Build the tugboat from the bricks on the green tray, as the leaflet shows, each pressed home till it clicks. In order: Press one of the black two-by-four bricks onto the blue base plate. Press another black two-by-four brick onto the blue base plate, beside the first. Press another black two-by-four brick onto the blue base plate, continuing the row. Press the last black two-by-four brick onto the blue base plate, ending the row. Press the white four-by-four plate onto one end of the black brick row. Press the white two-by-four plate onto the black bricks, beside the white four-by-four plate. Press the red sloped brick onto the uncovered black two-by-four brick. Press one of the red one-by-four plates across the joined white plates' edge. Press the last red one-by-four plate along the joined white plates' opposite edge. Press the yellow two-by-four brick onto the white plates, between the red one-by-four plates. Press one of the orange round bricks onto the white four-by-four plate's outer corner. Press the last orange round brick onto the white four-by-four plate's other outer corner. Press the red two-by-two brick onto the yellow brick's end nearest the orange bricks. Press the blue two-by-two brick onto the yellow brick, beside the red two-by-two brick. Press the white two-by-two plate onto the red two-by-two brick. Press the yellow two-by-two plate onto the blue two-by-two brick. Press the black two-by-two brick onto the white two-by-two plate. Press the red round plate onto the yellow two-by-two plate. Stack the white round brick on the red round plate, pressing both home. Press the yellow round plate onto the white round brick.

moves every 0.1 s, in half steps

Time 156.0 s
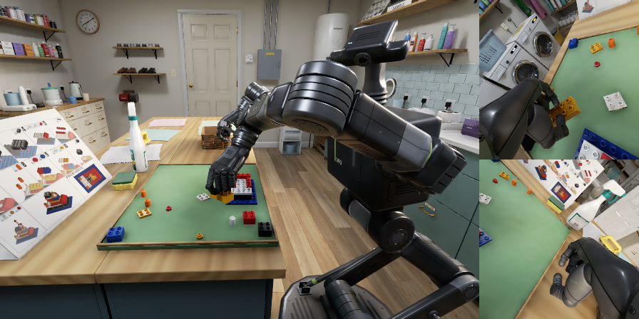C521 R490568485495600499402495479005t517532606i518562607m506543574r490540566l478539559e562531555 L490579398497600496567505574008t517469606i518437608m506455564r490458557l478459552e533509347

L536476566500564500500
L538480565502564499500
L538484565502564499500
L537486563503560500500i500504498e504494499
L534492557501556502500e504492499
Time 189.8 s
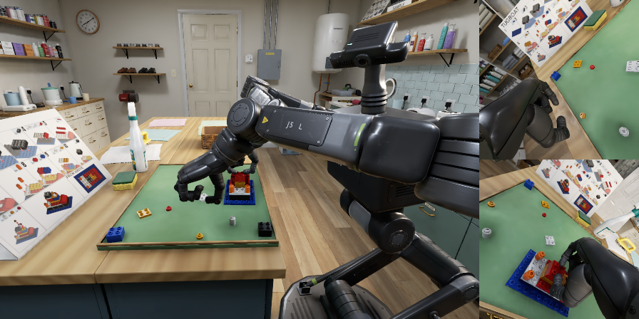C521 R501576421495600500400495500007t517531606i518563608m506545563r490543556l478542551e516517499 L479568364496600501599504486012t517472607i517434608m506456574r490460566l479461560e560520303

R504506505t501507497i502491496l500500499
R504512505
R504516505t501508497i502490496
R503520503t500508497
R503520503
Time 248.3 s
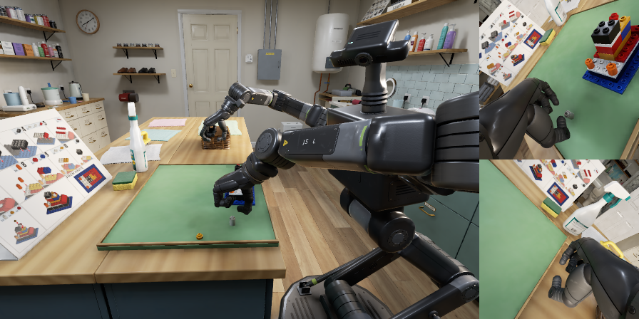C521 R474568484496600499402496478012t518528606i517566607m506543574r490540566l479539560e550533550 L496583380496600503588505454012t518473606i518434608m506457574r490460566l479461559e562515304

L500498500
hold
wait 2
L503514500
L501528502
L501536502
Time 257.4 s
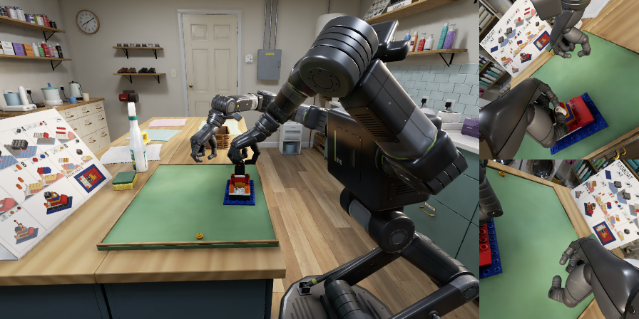C521 R469578454500600500426500432012t518528606i517566607m506543574r490540566l479539560e531533535 L503572430495600500600505497004t518467606i518441608m506455563r490457556l478458551e541494356

L502502496
L502498496
L503496497
L503490497
L506484498e510490502
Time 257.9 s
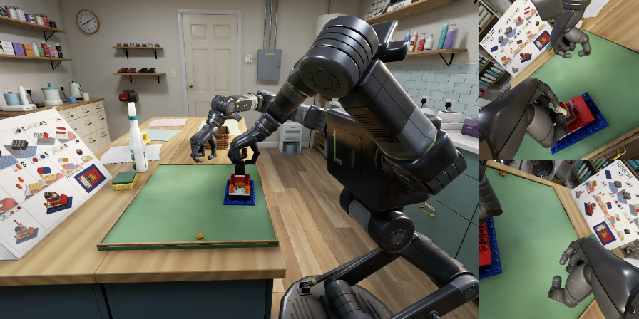C521 R469578454500600500426500432012t518528606i517566607m506543574r490540566l479539560e531533535 L503572429496600500600504497004t518467606i518441608m506455563r490457556l478458551e541494355

L509474498
L510472500
L506478498
L503490497
Lt499490494
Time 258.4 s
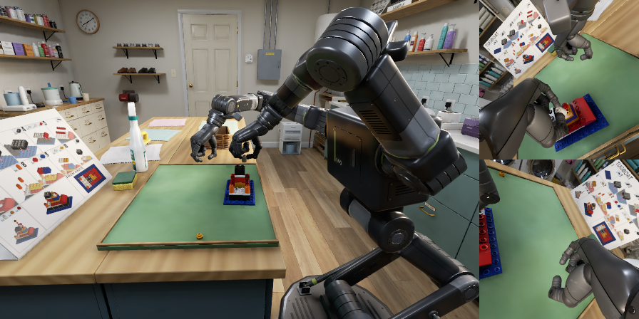C521 R469578454500600500426500432012t518528606i517566607m506543574r490540566l479539560e531533535 L504567429496600500600504497004t518467606i518441608m506455563r490457556l478458551e543491355

L502498499
hold
hold
hold
hold
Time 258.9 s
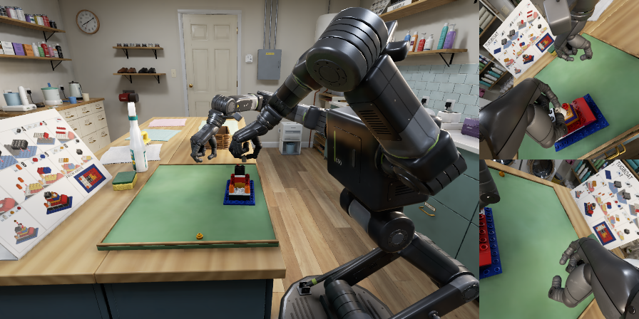C521 R469578454500600500426500432012t518528606i517566607m506543574r490540566l479539560e531533535 L504567429496600500600504497004t517467606i518441608m506455563r490457556l478458551e543491355

hold
L502488496
L501478492
L491470474
R503496497 L483472454500502500500
R506490495 L471484430500504500500e514510432
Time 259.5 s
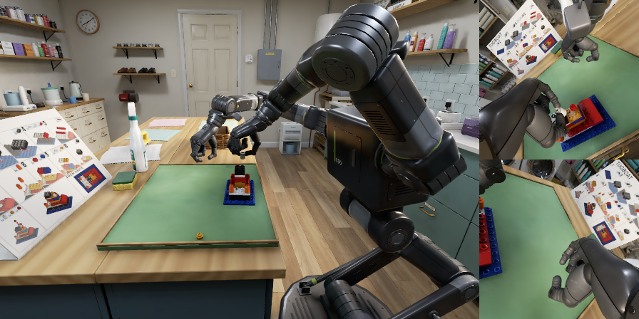C521 R469578454500600500426500432012t518528606i517566607m506543574r490540566l479539560e531533535 L502562425496600500600504497004t517467606i518441608m506455563r490457556l478458551e545491349

R512482490500502500500 L461502413500506500500e513520419
R524476482500506500500 L456518399500506500500e511534410
R537474472500510500500 L453530393500506500500e512544407
R553474461500512500500 L457536401e512544420
R567474452502516499500 L463538411500504500500e512542433
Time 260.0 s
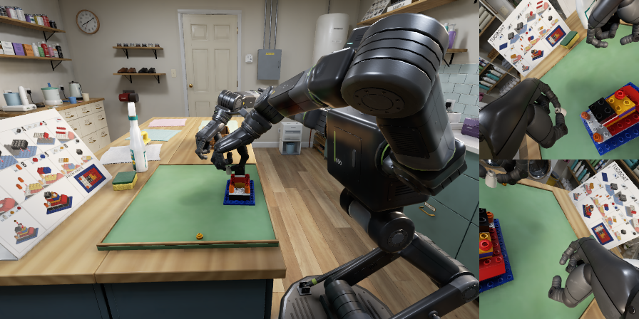C521 R476573449500600500423500437012t518528606i517566607m506543574r490540566l479539560e532529534 L492567401496600501600504492004t517467606i518441608m506455563r490457556l478458551e549499328

R578476446502520499500 L470536429500504500500
R584478441502522499500 L477532444t501490495
R579482442502520499500 L485524463498502501500
R572488449502518499500 L492518478
R561494457500514500500e484464459 L497510490
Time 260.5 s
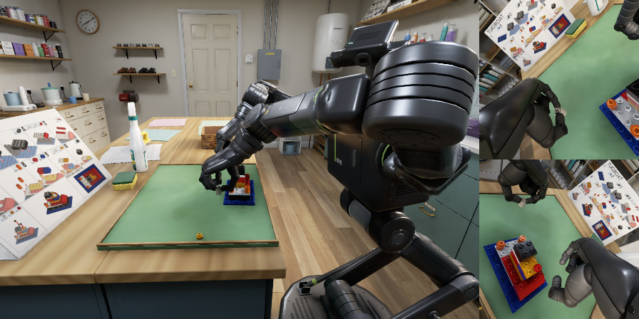C521 R495569436501600501413501451012t518528606i517566607m506543574r490540566l479539560e528521527 L487575389496600500599504489004t517467606i518441608m506455563r490457556l478458551e551506319

R550498466499512498500
R535502476499508498500 L503498500501500502500
R521504485502506499500
R511504494 L501498502
hold
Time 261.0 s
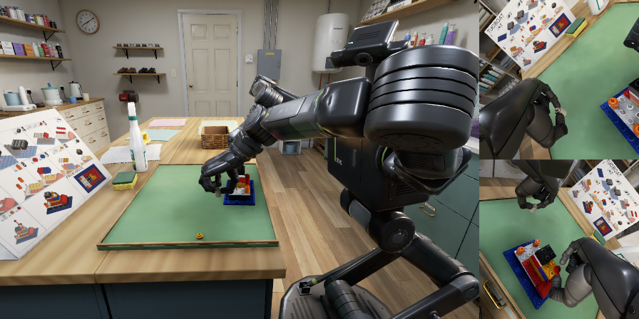C521 R502569431501600501410501457012t518528606i517566607m506543574r490540566l479539560e526516521 L486576388496600501599504489004t517467606i518441608m506455563r490457556l478458551e551507318

R503498500
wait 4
L501496502
hold
hold
hold
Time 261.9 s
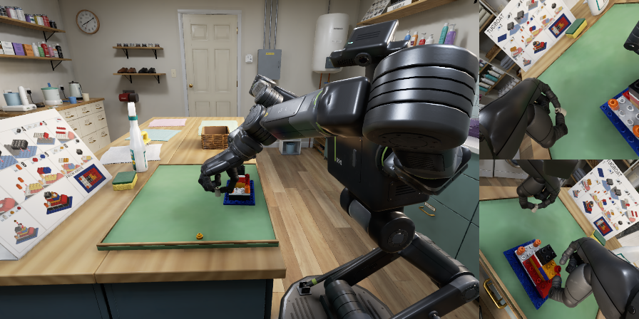C521 R502569431501600501410502457012t518528606i517566607m506543574r490540566l479539560e526516520 L486575388496600501599504489004t517467606i518441608m506455563r490457556l478458551e551507319

R501508502
R501516502
R503520503
R501514502
R503510500
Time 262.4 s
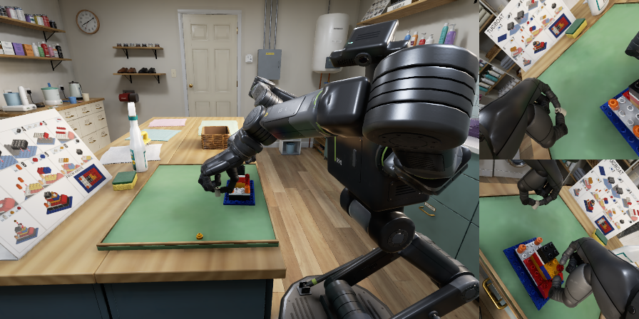C521 R502572431501600501410501457012t518528606i518566607m506543574r490540566l479539560e525518521 L486575388496600501599504489004t517467606i518441608m506455563r490457556l478458551e551506319

R503510500
R503510500499500498500i500501502
R502510499
R503508500
R503510500i499502503
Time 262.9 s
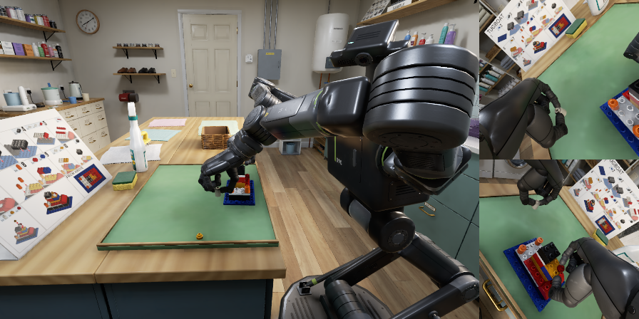C521 R502573431501600500410501457012t518528606i518565606m506543574r490540566l479539560e525519521 L486575389496600501599504489004t517467606i518441608m506455563r490457556l478458551e551507319

hold
Ri499503504 Lt502490495
hold
Ri499504504
Ri499505505
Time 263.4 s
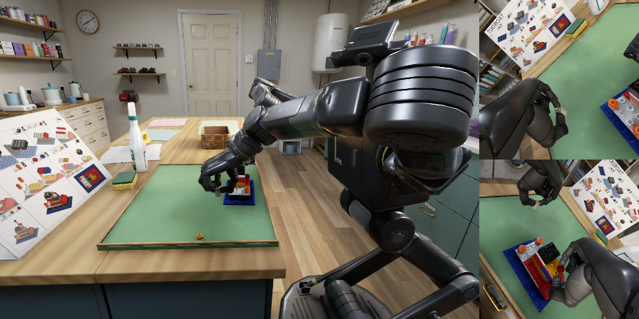C521 R502573430501600500410501457011t518528606i518565606m506543574r490540566l479539560e525519521 L486575388496600501599504489004t518467606i518441608m506455563r490457556l478458551e550507319

R503506500
R503500500
R501496502i499506505
R497490505502498499500
R484488516502496499500i499505503
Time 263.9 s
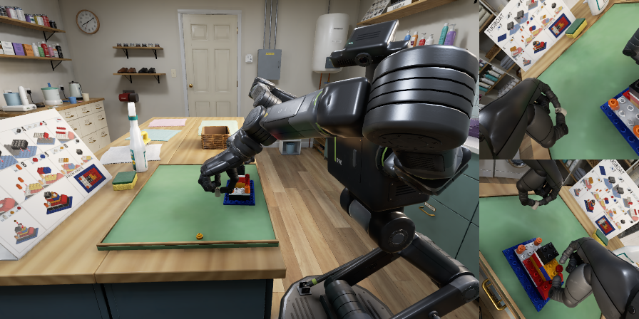C521 R501572431502600501410502456014t518528606i517570611m506544575r490540566l479539560e525519521 L486576388496600501599504489004t518467606i518441608m506455563r490457556l478458551e550507319

R472484526500492500500i500498498
R457490539500488500500i501496497 L505492503500502500500
R444496549500484500500 L508484509500504500500
R432502556498482501500 L511476522500508500500
R425508560498480501500 L518468537500514500500
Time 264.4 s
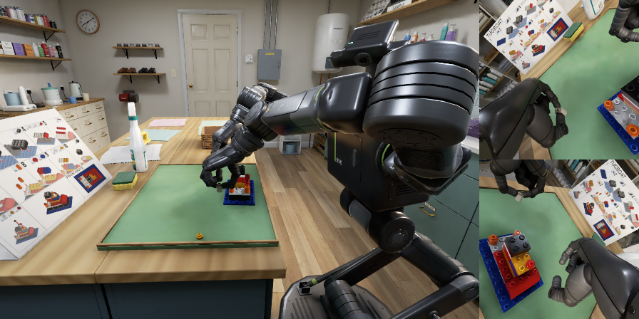C521 R488571442501600500416501445013t518527606i518567608m506544575r490540566l479539560e529524530 L487572391496600501599504485004t518467606i518441608m506455563r490457556l478458551e551506319

R423512561500480503500 L526464556500522500500e498478523
R429516559501480502500e513524523 L536460574500530500500e494474531
R440516550501484502500 L544462591500536500500e488476541
R452516540500486500500 L549466603500540500500e480482545
R466516528498490501500 L551476606500542500500e474488550
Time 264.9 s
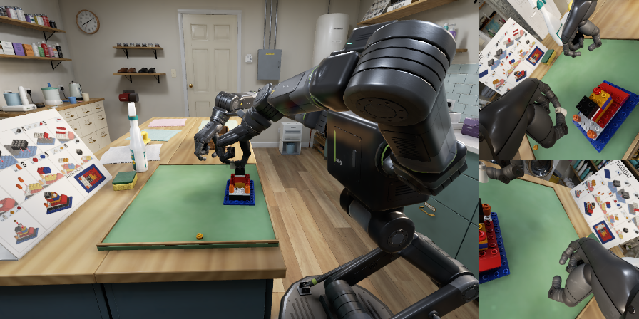C521 R472576454502600501425502434013t517527606i518567608m506544575r490540566l479539560e532531535 L496564413496600501591504458004t518467606i518441608m506455563r490457556l478458551e549500327

R478512518498494501500 L548488598500540500500e473494549
R489508509 L540504583502534499500e472502544
L531520563502526499500
R502498499501500502500 L522526542503518500500
L514528520
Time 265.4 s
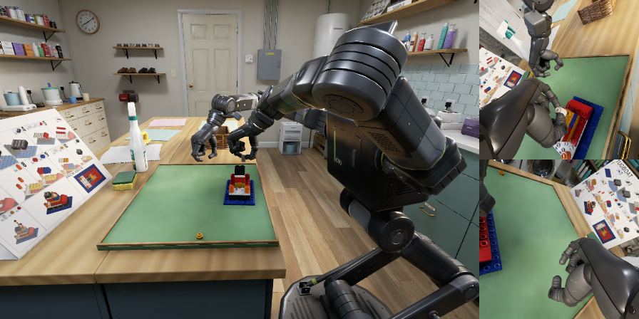C521 R469578456501600500426501432013t517527606i518567608m506544575r490540566l479539560e532532536 L504567430497600502578504438004t518467606i518441608m506455563r490457556l478458551e542500338

L507520505
hold
hold
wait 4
L502498496
hold
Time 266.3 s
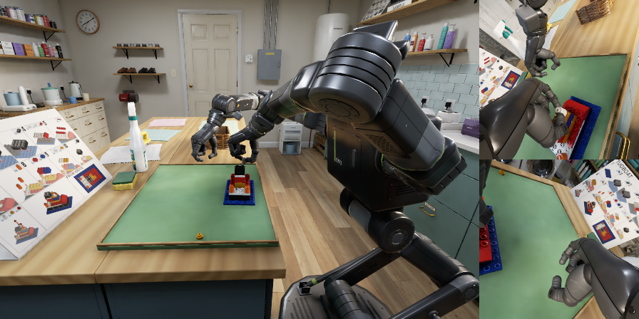C521 R469578456501600500426501432013t517527606i518567608m506544575r490540566l479539560e532532536 L504569430497600503578504438004t518467606i518441608m506455563r490457556l478458551e541502338

hold
L502498499
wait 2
L500504497
L497508497
L499512498
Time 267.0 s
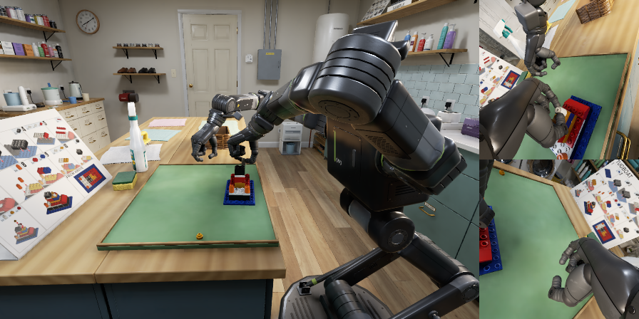C521 R469578456501600500426501432013t517527606i518567608m506544575r490540566l479539560e532532536 L503570430497600503578504438004t518467606i518441608m506455563r490457556l478458551e540502338

L499510498
L500506497
L501502494
L500500497
L500500503
